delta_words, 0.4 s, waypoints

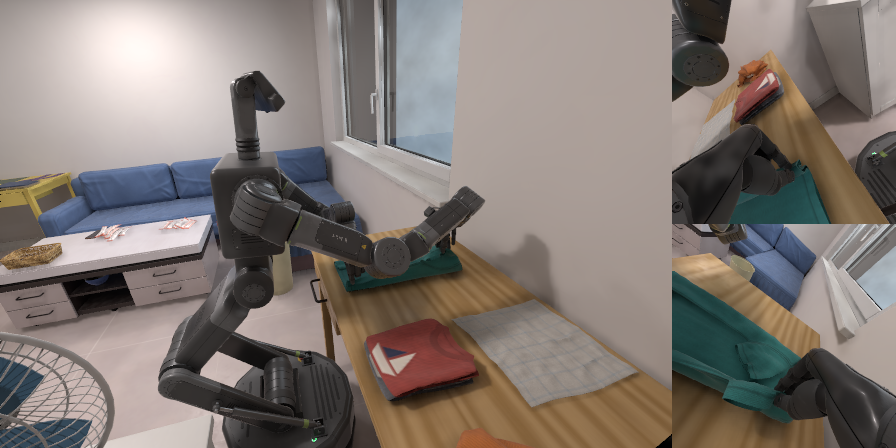R 317 495 911, 0 100 0, -12 0 99, 0, tips 13 39 125, 21 52 126, 3 52 126, -12 47 121, -28 49 109. L 13 553 845, 0 100 0, -31 0 95, 0, tips 15 -40 125, 17 -53 126, 6 -45 63, -10 -43 56, -22 -42 51. Base. Camera 1362, -3 39 92, 100 7 0

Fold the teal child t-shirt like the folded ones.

R left 5 down 3 away 23 cw 1t506535483i498480491m502491495r500501500l500500500 L left 2 down 1 away 8 open 1t504466483i506535481m500500500r500500500l500500500 B500500500
